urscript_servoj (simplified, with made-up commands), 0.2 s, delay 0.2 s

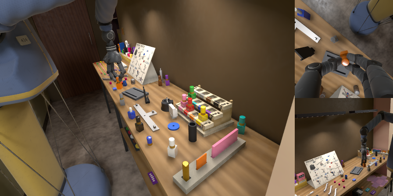R joints 103 7 -108 120 -70 3 60, 528 117 976, 1 -1 -100, -78 62 -1, 8, tips 0 -16 175, 15 17 177, -15 13 176. Torso joints 764. Base. Camera 639 -932 1323, 5 89 -45, 98 -12 -13
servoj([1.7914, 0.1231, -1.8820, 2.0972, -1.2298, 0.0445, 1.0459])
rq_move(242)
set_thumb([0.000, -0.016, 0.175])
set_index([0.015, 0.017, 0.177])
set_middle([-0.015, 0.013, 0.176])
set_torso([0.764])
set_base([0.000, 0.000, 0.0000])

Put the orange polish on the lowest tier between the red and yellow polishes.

servoj([1.8814, 0.2875, -1.8673, 2.0798, -1.2503, 0.1654, 0.7525])
rq_move(255)
set_thumb([0.000, 0.008, 0.164])
set_index([0.015, -0.005, 0.168])
set_middle([-0.015, -0.002, 0.170])
set_base([0.000, 0.000, 0.0002])
